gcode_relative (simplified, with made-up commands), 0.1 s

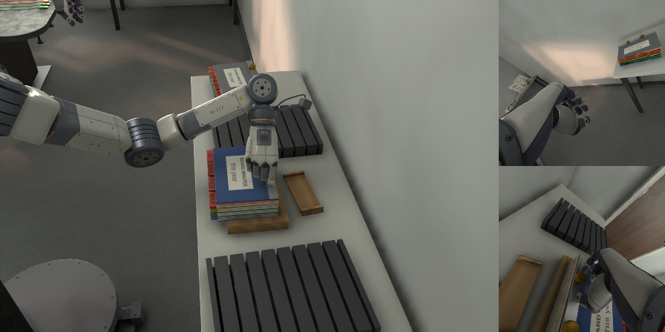R 505 -511 96, -2 -2 -100, -74 -67 3, 8, tips 13 31 106, 19 63 108, 6 45 63, -10 43 56, -22 42 51. L 500 291 283, 17 0 -99, -99 0 -17, 10, tips 15 -35 124, 21 -59 126, 4 -60 125, -12 -60 121, -28 -62 109. Base. Camera -105 -1003 818, 56 51 -65, 68 -74 0

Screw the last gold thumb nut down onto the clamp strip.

T1 G91 G1 X0.0 Y0.0 Z0.0 A0.3 B0.3 C-2.7 S0.0
T2 G91 G1 X0.0 Y0.0 Z0.0 A0.0 B0.0 C0.0 S10.1
